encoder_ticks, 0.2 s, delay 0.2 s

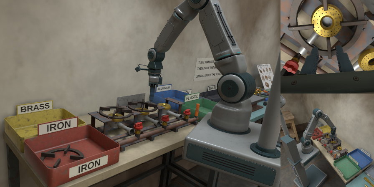R joints 16 26 -4 118 3 35 -48, 473 -142 127, 0 0 -100, 45 -89 0, 34. Torso joints 574. Base. Camera -30 960 470, 44 -86 -26, -87 -48 9
2228,2349,2006,3393,2077,2449,1502,34,574,0,0,2048

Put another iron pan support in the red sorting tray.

2228,2350,2004,3391,2070,2450,1500,34,574,0,0,2048
